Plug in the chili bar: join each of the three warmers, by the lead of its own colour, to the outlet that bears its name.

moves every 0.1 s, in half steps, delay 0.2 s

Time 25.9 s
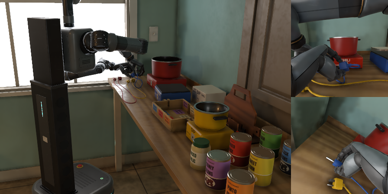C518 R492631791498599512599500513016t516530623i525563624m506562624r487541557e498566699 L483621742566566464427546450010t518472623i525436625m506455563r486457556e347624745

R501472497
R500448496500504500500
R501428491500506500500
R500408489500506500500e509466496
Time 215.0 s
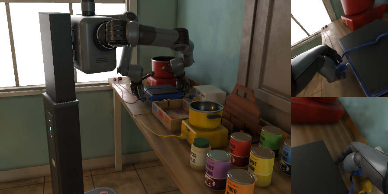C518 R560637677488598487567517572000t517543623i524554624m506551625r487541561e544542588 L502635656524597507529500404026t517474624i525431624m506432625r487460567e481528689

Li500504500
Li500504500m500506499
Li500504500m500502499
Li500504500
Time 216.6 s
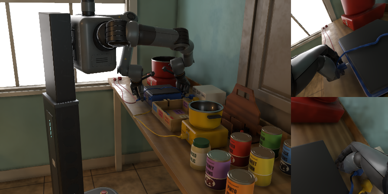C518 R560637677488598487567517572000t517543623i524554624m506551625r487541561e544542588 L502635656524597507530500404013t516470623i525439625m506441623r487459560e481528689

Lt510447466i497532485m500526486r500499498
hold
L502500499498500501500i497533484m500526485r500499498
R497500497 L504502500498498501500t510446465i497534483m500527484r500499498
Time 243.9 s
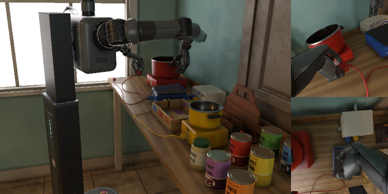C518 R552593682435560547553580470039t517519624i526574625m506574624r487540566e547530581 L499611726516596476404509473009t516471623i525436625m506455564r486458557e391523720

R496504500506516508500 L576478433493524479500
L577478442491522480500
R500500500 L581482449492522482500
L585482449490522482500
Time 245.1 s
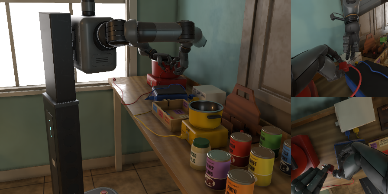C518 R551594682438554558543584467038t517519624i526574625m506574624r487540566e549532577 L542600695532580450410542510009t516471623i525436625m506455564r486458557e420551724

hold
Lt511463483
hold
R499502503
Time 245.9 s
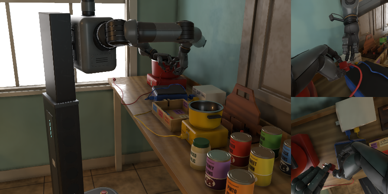C518 R549594684435554554543584467038t517519624i526574625m506574624r487540566e548533580 L542600695532580450410542510010t520472624i525436625m506455564r486458557e419551724

R479516522494490502500
R480516519496494502500 Lt506463483
R482514514
R484510509
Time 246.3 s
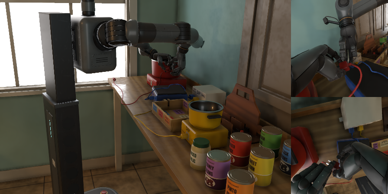C518 R545598688431555547543584466038t517519624i526574625m506574624r487540566e545535588 L542600695532580450410542510010t519472624i525436625m506455564r486458557e419551724

R491506504500500500500
R494504502
hold
hold
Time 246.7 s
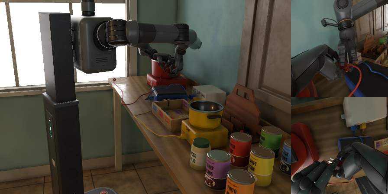C518 R543599690431555547543584466038t517519624i526574625m506574624r487540566e545536589 L542600695532580450410542510010t518472623i525436625m506455564r486458557e419551724

hold
hold
hold
R499498498
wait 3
Rt500506500i499494500m500495500
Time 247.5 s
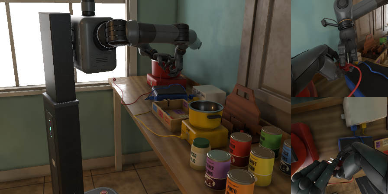C518 R543599689431555547543584466038t517519624i526574625m506574624r487540566e545536589 L542600695532580450410542510010t518472623i525436625m506455564r486458557e419551724

hold
Rt500506499i499494499
Rt500506499i499494499m500495500 Lt506463483
Rt500505500i500495500m500495500
Rt500499500i500499500m500495500
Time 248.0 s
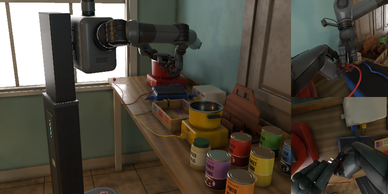C518 R543599689431555547543584466026t517526623i525567624m506569624r487540566e545536589 L542600695532580450410542510010t518472623i525436625m506455564r486458557e419551724

Ri500502500m500495500
Rt502518495i499491498m500492497r500500499
Rt504538485i498481494m500485493r500500497
Rt505541482i498480493m500483491
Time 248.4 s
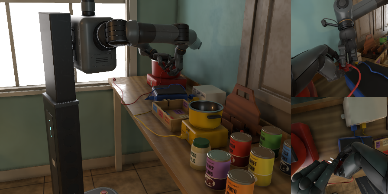C518 R543599689431555547543584466021t517527623i525565625m506564625r487540566e545536589 L542600695532580450410542510009t516471623i525436625m506455564r486458557e419551724

Rt504535485i499483494m500485493r500500497
Rt505535485i498481493m500483492r500500497
hold
Rr500500497
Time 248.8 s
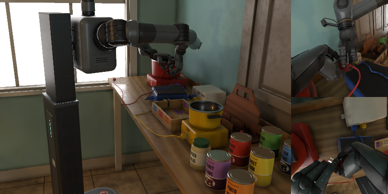C518 R543599689431555547543584466019t516529623i525565625m506565625r487540562e545536589 L542600695532580450410542510009t516471623i525436625m506455564r486458557e419551724

hold
Rr500501497 Lt504480494i498520493
Lt500499500i500501500
Lt500501500i500499500
Rr500501498 Lt500501500i500499500
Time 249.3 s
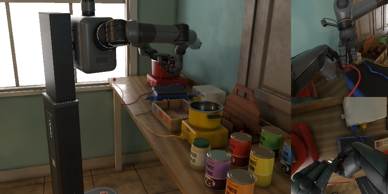C518 R543599689431555547543584466019t516529623i525565625m506565624r487541558e545536589 L542600695532580450410542510011t516472624i525435625m506455564r486458557e419551724

Lt500501499i500499499
Lt500502500i500498500
Lt501509500i501492500m500501504r500501504
Li501491500m500500506r500502506
Lt501506500i501495500m500500506r500502508
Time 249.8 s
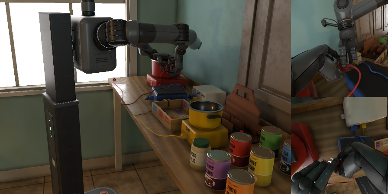C518 R543599689431555547543584466019t516529623i525565625m506565624r487542556e545536589 L542600695532580450410542510017t516476623i526431625m506455565r487458557e419551724

Lt500501500m500500506
L498498501i500501500m500501505r500500504
L497492503
L493482509m500500502
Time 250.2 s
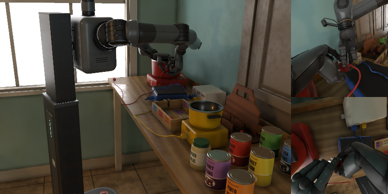C518 R543599689431555547543584466019t516529623i525565625m506565624r487542556e545536589 L542599695532580450410542510024t517482624i526426625m506456573r487460566e419551724

L488470518r500500501
L484460524e483472505
L481454527
L483456527
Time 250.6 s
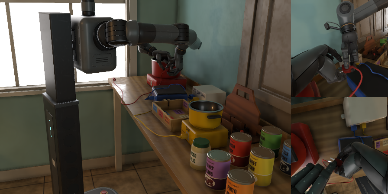C518 R543599689431555547543584466019t516529623i525565625m506565624r487542556e545536589 L540594698532580450410542509024t517481624i526426625m506456574r487460567e417547725

L488468518
L493482509
L498492505
hold
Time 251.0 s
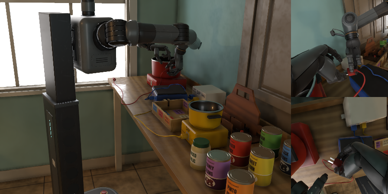C518 R543599689431555547543584466019t516529623i525565625m506565624r487542556e545536589 L537587703532580450410542510024t517481624i526426625m506456574r487460567e413544725

hold
L499500498
R501498493499502498500
R504498483498506494500t507535485r500501500
R508498466492512486500
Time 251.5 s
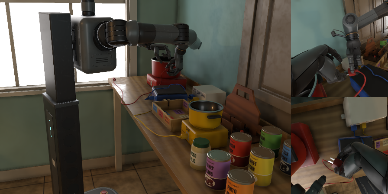C518 R543599689431555547543584466019t516529623i525565625m506565624r487542556e545536589 L537586703532580450410542510024t517481624i526426625m506456574r487460567e413544725

R514496444488518477500
R517494428485522469500e513434447
R518494414480528467500
R521494411477530466500t506539481i498478491m500481490
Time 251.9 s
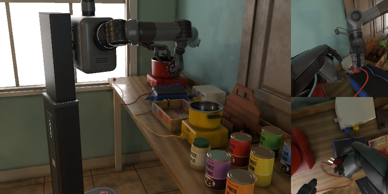C518 R546599680444566550550575456019t517529623i525565625m506564624r486543556e548527580 L537587703532580450410542510024t517481624i526426625m506456574r487460567e413544725

R521496411475530465500t507543477i498476490m500479489
R521498411471530467500t508547474i498474489m500476488
R522498413469530467500
R523500415468530470500i498473489
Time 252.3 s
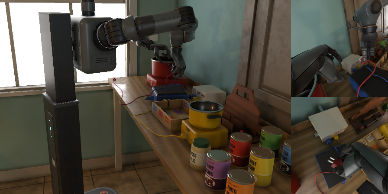C518 R551599661474585547553553434019t517529623i525565625m506564624r486543556e547514573 L537586703532580450410542510024t517481624i526426625m506456574r487460567e413544725

R522508417467530473500
R521524420466528475500
R520540424467528479500e495504530
R520548433471526482500
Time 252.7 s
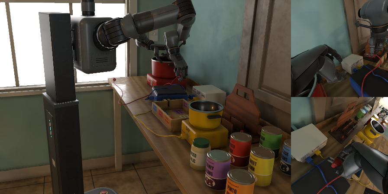C518 R556600643502596529544525414019t517529623i525565625m506564624r486543556e545510574 L537586703532580450410542510024t517481624i526426625m506456574r487460567e413544725

R517550443473520483500t507544476i498475489m500478488
R511544454479516487500t506540480i498477491m500480490
R507532469486512493500t505534485i498480493m500483492
R504516483491506495500
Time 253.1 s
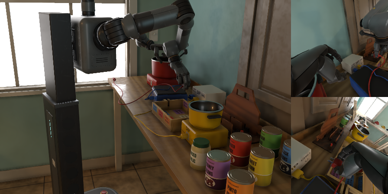C518 R560611628517598507530502405019t517529623i525565625m506564624r486543556e545514580 L537587703532580450410542510024t517481624i526426625m506456574r487460567e413544725

R501506493
hold
hold
R507502506
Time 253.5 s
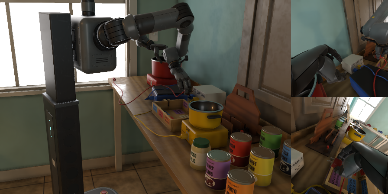C518 R561614625521598501526496404019t517529623i525565625m506564625r486543556e545515581 L537586703532580450410542510024t517481624i526426625m506456574r487460567e413544725

R514506514
R523510525
R532514534500498500500
R541518541
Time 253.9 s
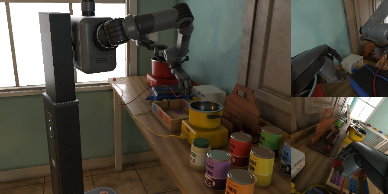C518 R563615626520598501526496404019t517529623i525565625m506564625r486543556e545517583 L537586703532580450410542510024t517481624i526426625m506456574r487460567e413544725

R545520546500498500500
R541520541500498500500t505536484i498479492m500482491
R532522534499498498500t506540480i498476490m500479489
R520526522t507544476i498474489m500477488
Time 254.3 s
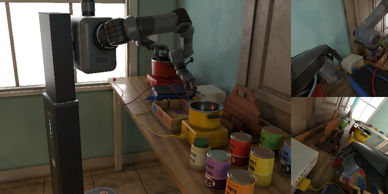C518 R573619636520598501528495404019t517529623i525565625m506564625r486543556e544524591 L537587703532580450410542510024t517481624i526426625m506456574r487460567e413544725

R511528511t507546474i498473488m500476487
R504528505t507544477i498474489m500477488
R503528501t506538482i498478491m500481490r500500499
R500530500t506534486i498480493m500483492
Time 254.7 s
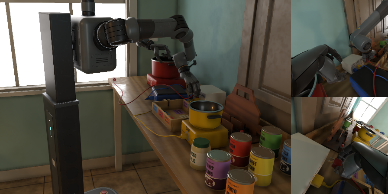C518 R576624639521598500528494404019t516529623i525565625m506564624r486543556e542530595 L537586703532580450410542510024t517481624i526426625m506456574r487460567e413544725

R500530500
R500526500
R500524500
R502516499
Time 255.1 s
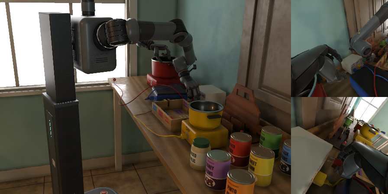C518 R577631640521598501528495404019t517529623i525565625m506564624r486543555e541535596 L537586703532580450410542510024t517481624i526426625m506456574r487460567e413544725

R502510499
R500504500
hold
hold
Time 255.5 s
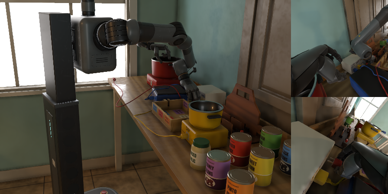C518 R577634640521598501528495404019t517529623i525565625m506564624r486543555e541537597 L537586703532580450410542510024t517481624i526426625m506456574r487460567e413544725

hold
hold
hold
hold
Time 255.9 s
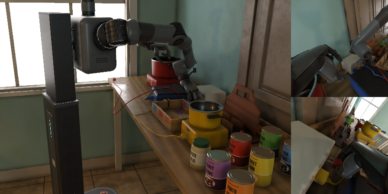C518 R577634640521598501528495404019t517529623i525565625m506564624r486543555e541537597 L537586703532580450410542510024t517481624i526426625m506456574r487460567e413544725

R502500499
R506500500501500502500
R510500502
R512498504
R510498504500502500500
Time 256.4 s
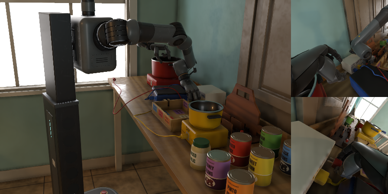C518 R578634640520598501528495404019t517529623i525565625m506564624r486543555e541537597 L537586703532580450410542510024t517481624i526426625m506456574r487460567e413544725

R508498503
R503500503t506539481i498478491m500481490r500500501
Rt507543478i498476490m500479489
Rt508547474i498473488m500477488
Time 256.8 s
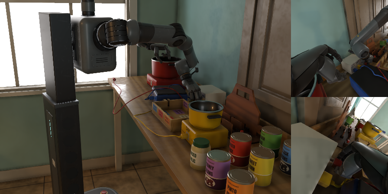C518 R580634640520598501527495404019t517529623i525565625m506564624r486543555e541538597 L537586703532580450410542510024t517481624i526426625m506456574r487460567e413544725

hold
R503500501
R505500502500500500500t508546474
R510500502500502500500
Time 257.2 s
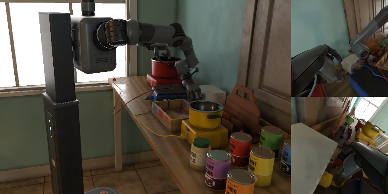C518 R580634640520598501527495404019t516529623i525565625m506564624r486543556e541538597 L537586703532580450410542510024t517481624i526426625m506456574r487460567e413544725

R516500506501504502500
R521500509501508502500
R524502510499512503500
R524502510499514503500
